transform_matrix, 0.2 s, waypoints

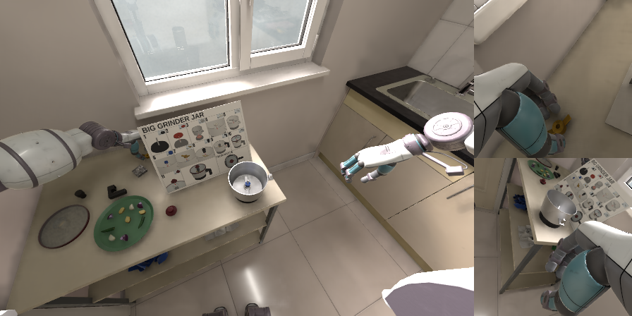R 443 -459 985, 1 0 -100, 27 96 0, 33, tips 22 31 153, 34 84 154, 9 85 154. L 736 405 858, 0 -2 -100, -97 25 -1, 36, tips 21 -29 153, 34 -86 155, 9 -86 155. Base. Camera 132 -6 1520, 63 -5 -78, -7 -100 0
right matrix: -0.962 0.274 0.007 0.443 0.274 0.962 0.000 -0.459 -0.007 0.002 -1.000 0.985; gripper: 0.033; thumb: 0.022 0.031 0.153; index: 0.034 0.084 0.154; middle: 0.009 0.085 0.154
left matrix: -0.250 -0.968 0.005 0.736 -0.968 0.250 -0.017 0.405 0.015 -0.009 -1.000 0.858; gripper: 0.036; thumb: 0.021 -0.029 0.153; index: 0.034 -0.086 0.155; middle: 0.009 -0.086 0.155
base: 0.000 0.000 0.000

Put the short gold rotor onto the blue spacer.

right matrix: -0.962 0.274 0.008 0.443 0.274 0.962 0.000 -0.459 -0.007 0.002 -1.000 0.985
left matrix: -0.228 -0.973 0.011 0.737 -0.974 0.228 -0.001 0.405 -0.001 -0.011 -1.000 0.844; thumb: 0.021 -0.030 0.153
